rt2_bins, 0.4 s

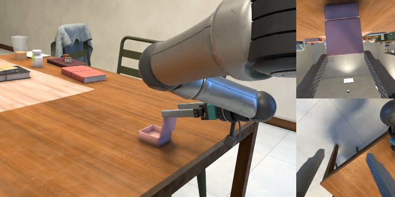R 443 -103 300, 0 0 -100, 0 100 0, 80. L 504 181 107, 66 69 -29, -72 69 1, 70. Camera -276 369 390, 94 -14 -30, -12 -99 7

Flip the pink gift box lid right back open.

0 128 128 128 128 128 128 0 128 128 128 128 128 128 1
